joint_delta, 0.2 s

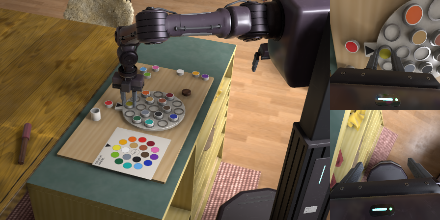R joints 4 12 -45 118 1 -101 45, 376 -24 86, 27 1 -96, 1 -100 -1, 110. L joints 50 96 -84 91 -57 4 64, 287 562 45, 0 0 -100, -38 -93 0, 30. Torso joints 723. Base. Camera -1139 719 1100, 78 -16 -61, -19 -98 2

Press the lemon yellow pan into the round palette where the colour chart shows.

R499501501503500499499500 L500500501502499499502512 B500500500
